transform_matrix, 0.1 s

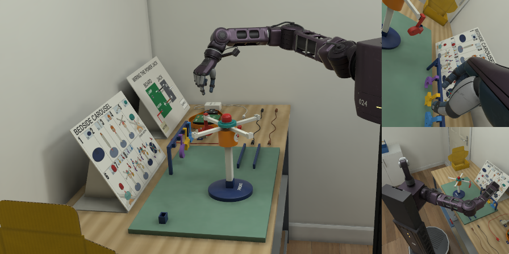R 384 -519 254, 3 2 -100, 93 35 3, 16, tips 13 19 104, 13 59 105, 6 37 62, -8 33 55, -18 33 50. Base. Camera 1169 1002 730, -40 -85 -34, -89 44 -7
matrix: -0.354 0.935 0.029 0.384 0.935 0.353 0.016 -0.519 0.005 0.033 -0.999 0.254; gripper: 0.016; thumb: 0.013 0.019 0.104; index: 0.013 0.059 0.105; middle: 0.006 0.037 0.062; ring: -0.008 0.033 0.055; little: -0.018 0.033 0.050
base: 0.000 0.000 0.000

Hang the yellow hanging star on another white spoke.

matrix: -0.570 0.807 0.152 0.423 0.791 0.590 -0.165 -0.517 -0.223 0.026 -0.974 0.222; gripper: 0.017; index: 0.013 0.060 0.105; little: -0.017 0.033 0.050
